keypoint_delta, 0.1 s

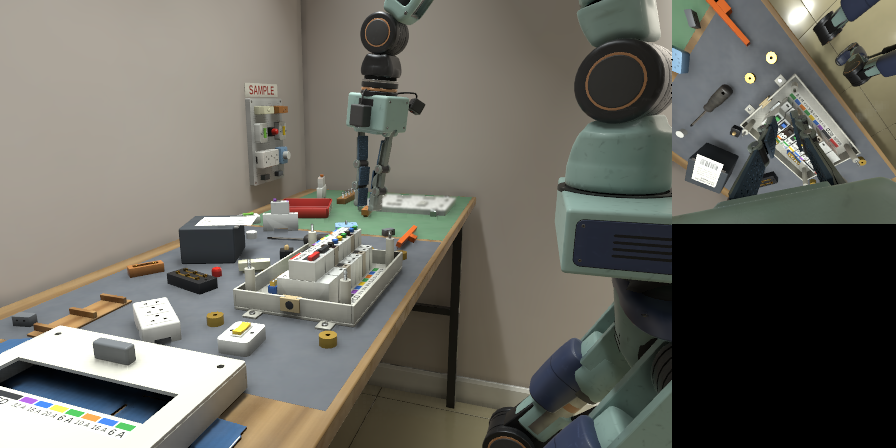R 57 169 907, -10 99 5, 66 10 -75, 25. Base. Camera 1093, 0 23 97, 100 2 0

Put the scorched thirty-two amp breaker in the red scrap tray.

R462501456507503484513498504
